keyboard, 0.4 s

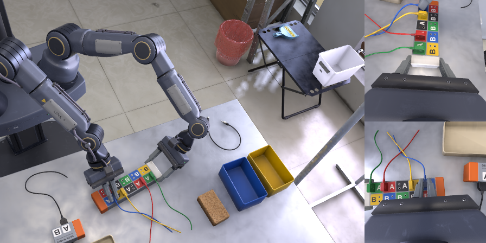R -45 1185 499, 34 82 -47, -81 0 -59, 9. L 88 1213 617, -59 68 -43, -59 0 81, 70. Camera 1236, 13 82 56, 99 -15 0

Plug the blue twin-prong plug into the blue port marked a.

R> a1 z15 L> z20
